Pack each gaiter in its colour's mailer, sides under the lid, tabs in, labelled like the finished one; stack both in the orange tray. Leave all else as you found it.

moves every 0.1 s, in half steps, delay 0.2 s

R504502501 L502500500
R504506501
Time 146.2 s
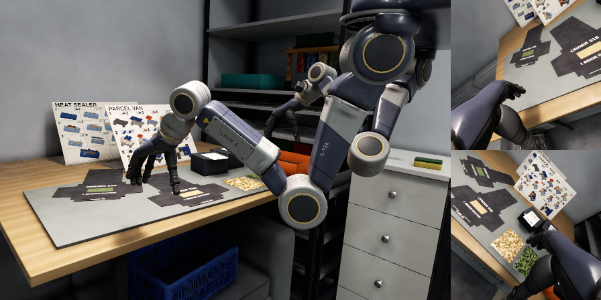C512 R548540508501600500420500560096t515488623i521606624m504606625r487607622l472604602e591539441 L461558426500600500580500440096t515512623i521394624m504394625r487393622l472396602e539555397

R502512500e492504501 L504500501e488506502
R502520498e490514501 Le481514503
R504528501e490522501 L502498500e475518505
R504534501e492526501 Le471520506
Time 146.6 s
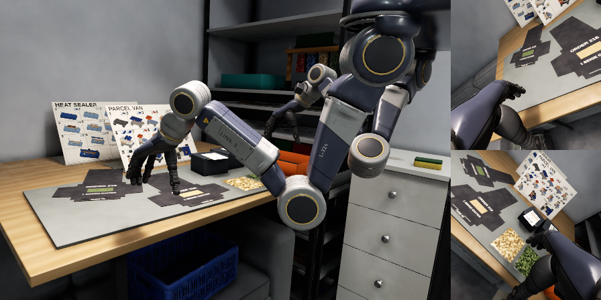C512 R548542508501600500420500560096t515488623i521606624m504606625r487607622l472604602e591542441 L461559426500600500580500440096t515512623i521394624m504394625r487393622l472396602e538557397

R502536500e492530501 Le471522506
R502536500e492530501 L504500501e471522506
R504534501e492526501 Le471518504
R504528499e492522499 Le475514505
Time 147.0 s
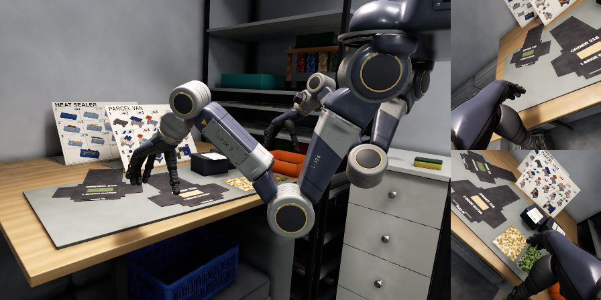C512 R548550508501600500420500560096t515488623i521606624m504606625r487607622l472604602e591549441 L461558426500600500580500440096t515512623i521394624m504394625r487393622l472396602e533562398

R502520498e492514499 L502502500e481510503
R502512500e492504501 Le488504502
hold
hold
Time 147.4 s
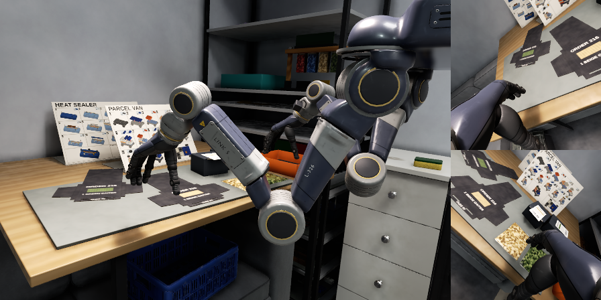C512 R548554508501600500420500560096t515488623i521606624m504606625r487607622l472604602e591553441 L461558426500600500580500440096t515512623i521394624m504394625r487393622l472396602e530565398

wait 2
R500498502500500502500
R495492505501500506500e487496508
R489486509503502508500e486500514
R484478510503502510500e481498518
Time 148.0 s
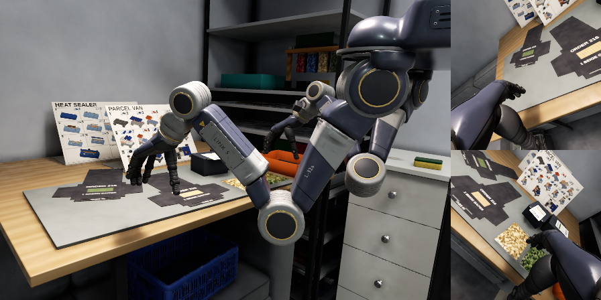C512 R547553508500600500420500560096t515488623i521606624m504606625r487607622l472604602e590553441 L461558426500600500580500440096t515512623i521394624m504394625r487393622l472396602e530565398

R480470513502502514500e477496523
R475464517503502519500e476498529
R471458518505502519500e475500535
R471452520505502521500e472498541
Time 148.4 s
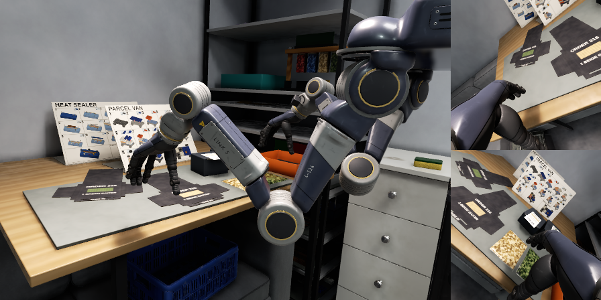C512 R542547511490599502421491561096t515488623i521606624m504606625r487607622l472604602e587554446 L461558426500600500580500440096t515512623i521394624m504394625r487393622l472396602e530565398

R471446522505502523500e472498545
R471442522507502523500e473498551
R471438522509502523500e476500555
R473438520509500523500e477500561
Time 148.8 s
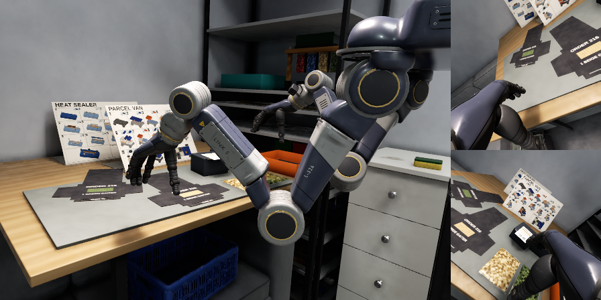C512 R534535516475597507425476562096t515488623i521606624m504606625r487607622l472604602e582554456 L461558426500600500580500440096t515512623i521394624m504394625r487393622l472396602e530565398

R475438517509498521500e480500568
R476440515511496520500e486500573
R478446511512496518500e492500574
R481454507510494516500e497498576
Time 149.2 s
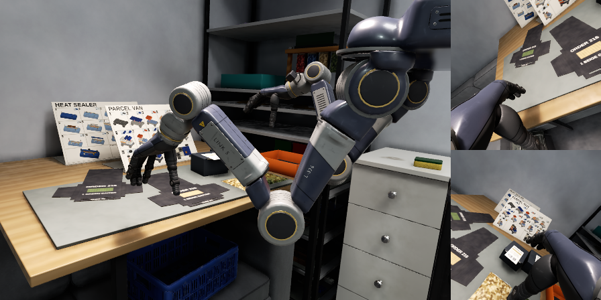C512 R527520520459590513430460559096t515488623i521606624m504606625r487607622l472604602e578555470 L461559426500600500580500440096t515512623i521394624m504394625r487393622l472396602e530565398

R483462506508494513500e505498581
R483472504507494509500e511498582
R486486500508492503500e517496581
R488500500506492499500e523496580
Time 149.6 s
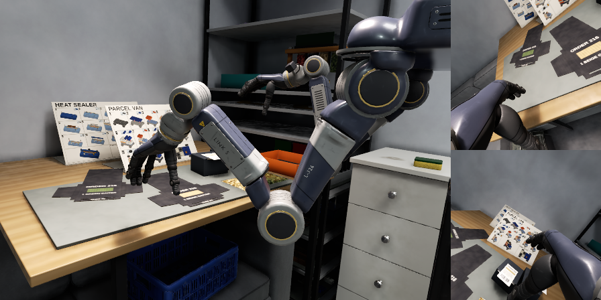C512 R522510522450585518432449553096t515488623i521606624m504606625r487607622l472604602e580556488 L461558426500600500580500440096t515512623i521394624m504394625r487393622l472396602e530565398

R490512501503492496500e529494579
R494516497501492494500e533490579
R499512494501492496500e535482580
R501506490503490496500e535476582
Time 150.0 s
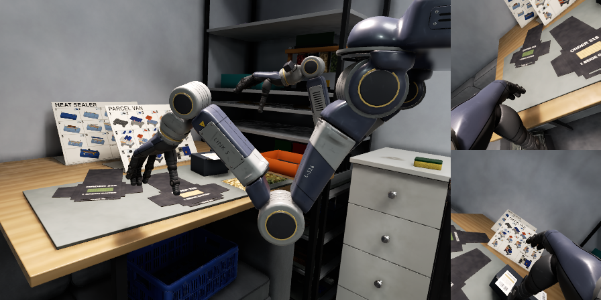C512 R518511522451585518428448547096t515488623i521606624m504606625r487607622l472604602e587555505 L461559426500600500580500440096t515512623i521394624m504394625r487393622l472396602e530565398

R506502489503490496500e537468584
R512508489503490494500e541462580
R517522490501492490500e548460575
R523538495498494486500e553456568
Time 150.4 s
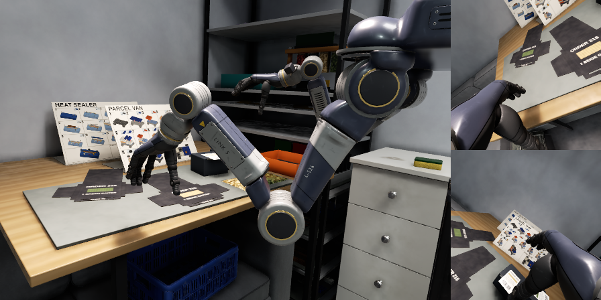C512 R519512520452586517424450541096t515488623i521606624m504606625r487607622l472604602e596550522 L461559426500600500580500440096t515512623i521394624m504394625r487393622l472396602e530565398

R528550500497496481500e558458563
R534558505495498479500e561460553
R537562507493502477500e558460544
R543564510491504475500e557460538
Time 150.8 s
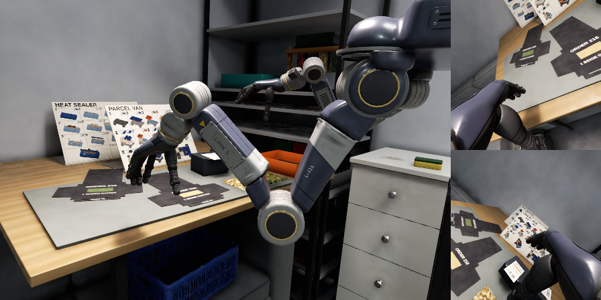C512 R524521519463592514417460539096t515488623i521606624m504606625r487607622l472604602e610542535 L461559426500600500580500440096t515512623i521394624m504394625r487393622l472396602e530565398

R547564513491506477500e556462532
R547562513491508477500e553468528
R547558513489508478500e546470518
R545552510491508481500e542470516
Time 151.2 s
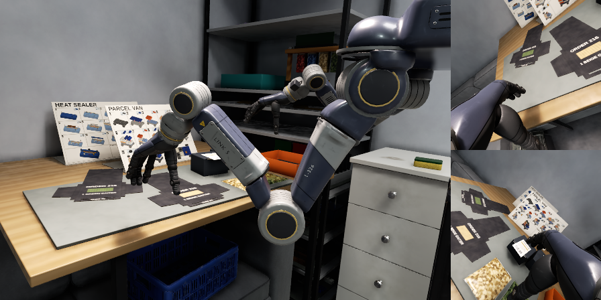C512 R534535522480598509413478544096t515488623i521606624m504606625r487607622l472604602e623535542 L461559426500600500580500440096t515512623i521394624m504394625r487393622l472396602e530565398

R541544508492508483500e535474513
R536536505492508485500e527478510
R530530504493506489500e522484505
R522520503497506494500e515484506
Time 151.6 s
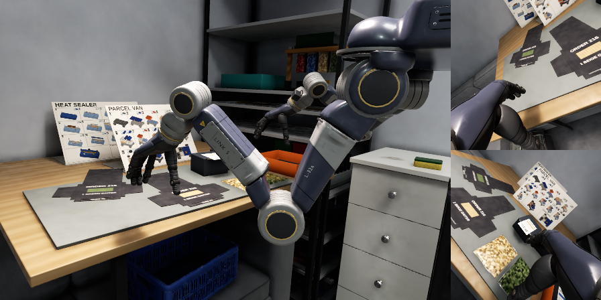C512 R544546524495600503414494550096t515488623i521606624m504606625r487607622l472604602e632531544 L461558426500600500580500440096t515512623i521394624m504394625r487393622l472396602e530565398

R512512502499504496500
R506506499498500498500
R502502498
hold
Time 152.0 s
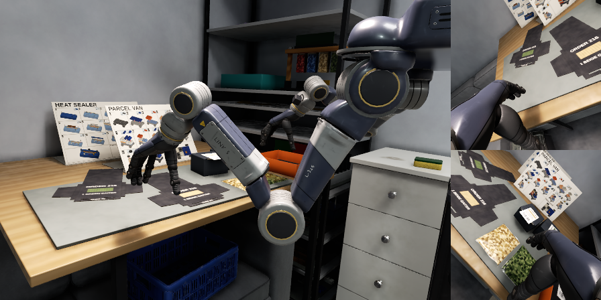C512 R548550525500600500415500553096t515488623i521606624m504606625r487607622l472604602e635529545 L461558426500600500580500440096t515512623i521394624m504394625r487393622l472396602e530565398

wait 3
R502502498
hold
hold
R502502498
L500496500502502502500
L495486507503504506500
R502502498 L488470514505510511500e475486488
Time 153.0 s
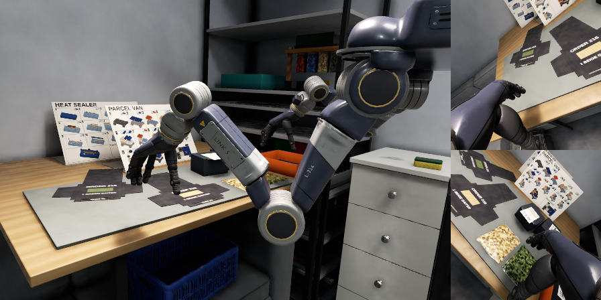C512 R548550525500600500415500553096t515488623i521606624m504606625r487607622l472604602e635530545 L461558426500600500580500440096t515512623i521394624m504394625r487393622l472396602e530565398

L483452522508516515500e463480475
L481438524509520519500e456476468
L484430528511524524500e453470461
L490426529511528526500e451464449
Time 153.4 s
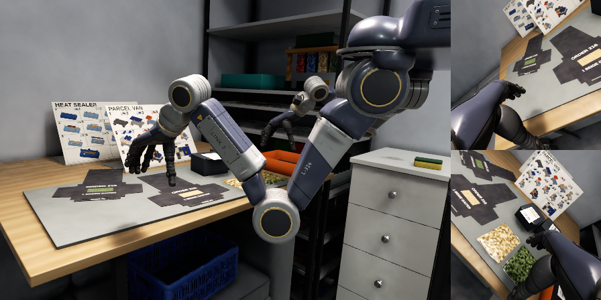C512 R548550525500600500415500553096t515488623i521606624m504606625r487607622l472604602e635530544 L457550430491599505573510433096t515512623i521394624m504394625r487393622l472396602e524562394

L498428526507532523500e450456437
L505436519505532519500e454448425
L514450512502532514500e463444416
L523468505499530508500e472440411
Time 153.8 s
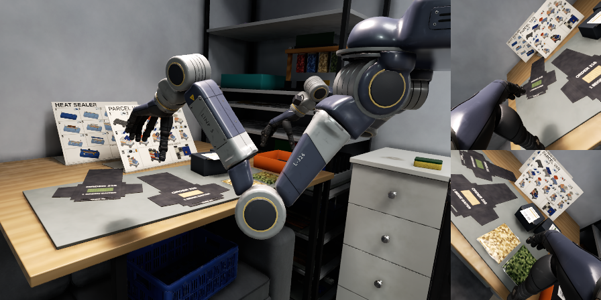C512 R548550525500600500415500553096t515488623i521606624m504606625r487607622l472604602e635530545 L455533437475596514553526419096t515512623i521394624m504394625r487393622l472396602e514553380

L529486496498528502500e485438407
L530502486497522494500e495438408
L529514478496516487500e504438414
L528522472496512485500e513440421
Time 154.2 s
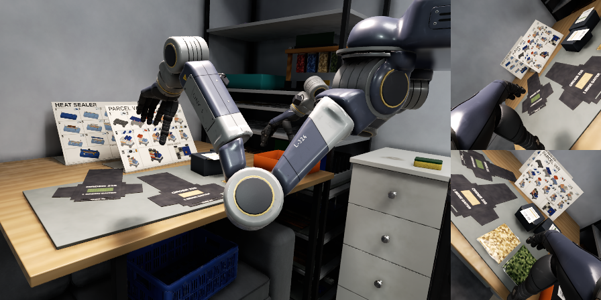C512 R548550524500600500415500553096t515488623i521606624m504606625r487607622l472604602e635530545 L460527438475595518533526409096t515512623i521394624m504394625r487393622l472396602e511540360

L526524469498508484500e518444432
L524524469499504482500e518452444
L520520472498502486500e514458460
L515514480499500490500e510470473
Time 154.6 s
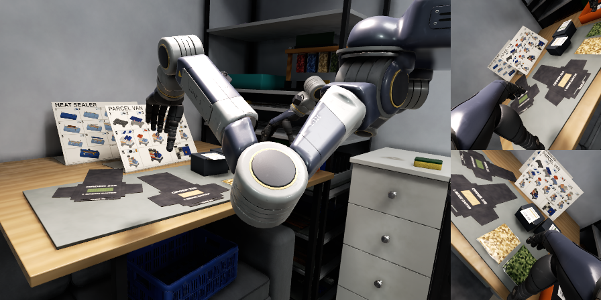C512 R548550524500600500415500553096t515488623i521606624m504606625r487607622l472604602e635530545 L466532432488598517529520406096t515512623i521394624m504394625r487393622l472396602e516529344

L508510489501500494500e504482488
hold
hold
hold
